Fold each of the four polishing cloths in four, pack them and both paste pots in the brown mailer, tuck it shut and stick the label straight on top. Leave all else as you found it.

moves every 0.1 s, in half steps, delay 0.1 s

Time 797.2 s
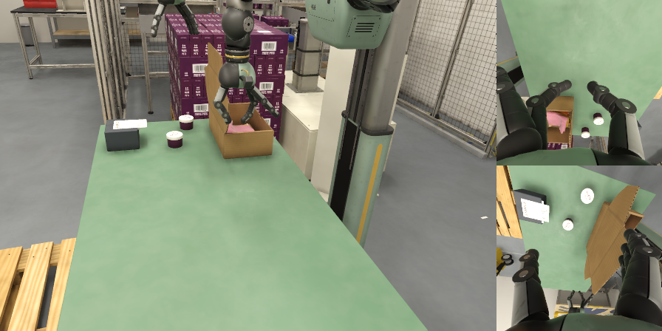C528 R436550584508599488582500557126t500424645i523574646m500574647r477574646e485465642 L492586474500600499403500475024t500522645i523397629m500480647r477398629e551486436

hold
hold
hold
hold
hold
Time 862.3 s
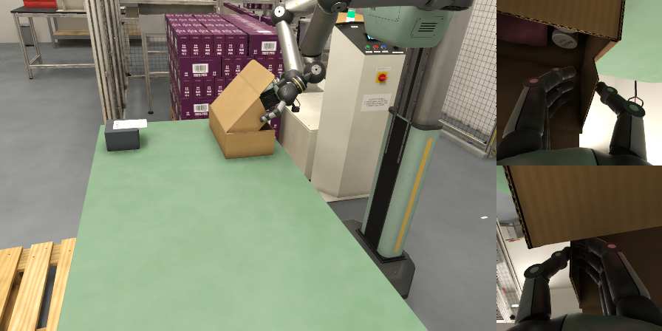C528 R493615600408533480518491402000t500482644i523499645m500499646r477500646e538542662 L513609543422557474537508408038t500537644i523483646m500481646r477478646e558511514

Lt500509500i500482500m500484500r500487500
Lt500509500i500485500m500487500r500488500
Lt500506500
Lt500502500
R503498499500496500500 L505498498m500498500
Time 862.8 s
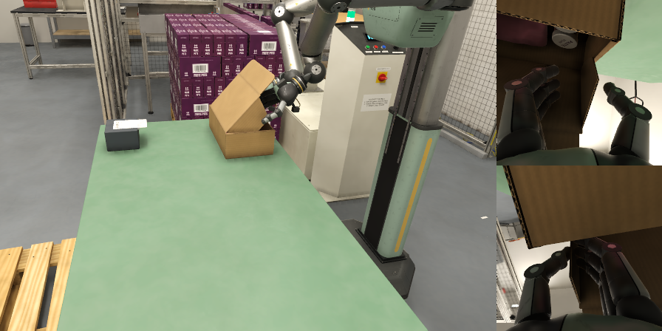C528 R493615600408533480518491402000t500482644i523499645m500499646r477500646e538542662 L513609543422557474537508408070t500549645i523461647m500461647r477461647e558511514

R502498501497492501500e504496527 L508496497t500498500
R503498503497486501500e511496543 L516490502t500497500
R503498503497482501500e513492553 L528480511t500497500e498494516
R501498503495478502500e516488558 L545466518499504497500t500497500e491454555
R502498505495474502500e517486561 L558454517498508495500t500497500e492416585
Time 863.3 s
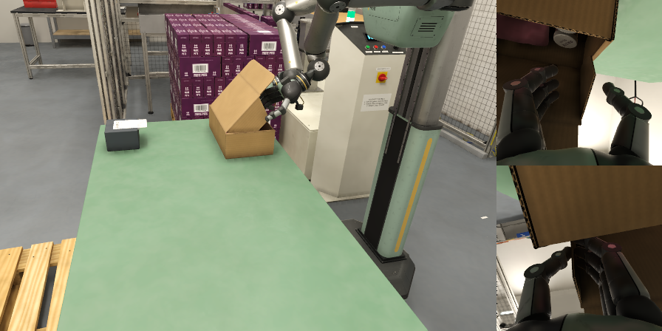C528 R493615600411531468530489405000t500482644i523499645m500499646r477500646e540541672 L518605545422558475536508407068t500546645i523460647m500460647r477460647e557508519

R501498507495472502500e517482559 L556450510495514491500t500496500e502402565
R500498506494474500500e519482555 L551456501493520486500e510412508
R501498503494474500500e520484551 L543460496494526483500e514424454
R500498500496474500500e521486545 L537464493495528481500
R499498502496474500500e520486540 L528464494493530480500e530442398
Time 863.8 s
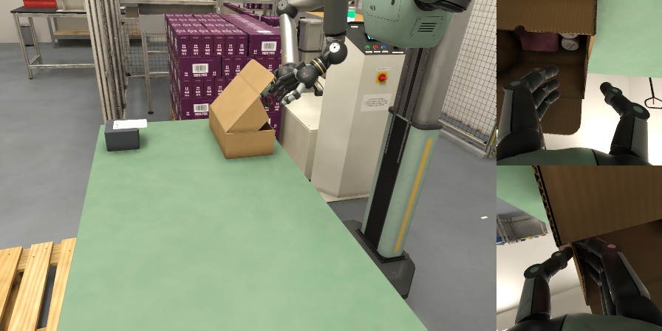C528 R494615602421529446552485416000t500483644i523499645m500499646r477500646e546537687 L531594546427567487517499401065t500543645i523460647m500460647r477460647e560485519

R500498504496474500500e518490535 L519464497494530483500e539462371
R500500506496478500500 L509462499494528483500e547478366
R500498504498484499500e512496518 L502458501495528481500e555486373
R502498501498490499500 L499456504495530481500e557492391
L496454505494530483500e553488416
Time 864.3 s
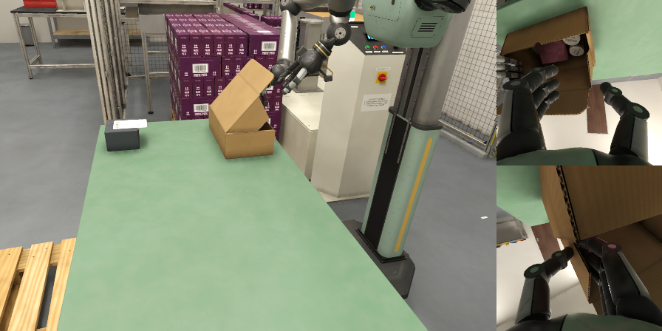C528 R494615603431528433565483426000t500483644i523500646m500500646r477501647e550535694 L533583547438578501488492401065t500543645i523460647m500460647r477460647e573478488

L494456504494530483500
L493456508494530483500
L494460510494528483500
L491464512494528483500
L489472511493530480500
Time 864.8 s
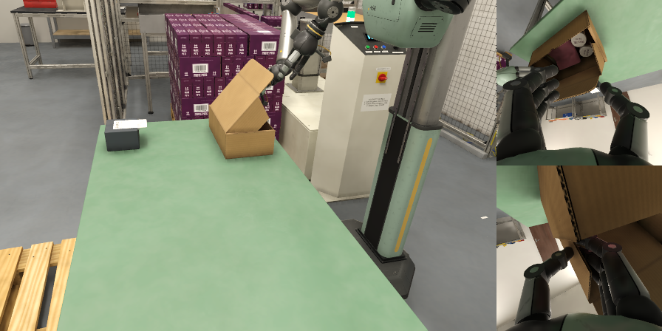C528 R494615603432527432566483427000t500483644i523500646m500500646r477501647e550535694 L531572549453588511461491409065t500543645i523460647m500460647r477460647e582472479

L487480512493530480500
L480484512494530483500e495486517
L475486514494528483500e488488525
L468486515494528483500
L463488517494528483500
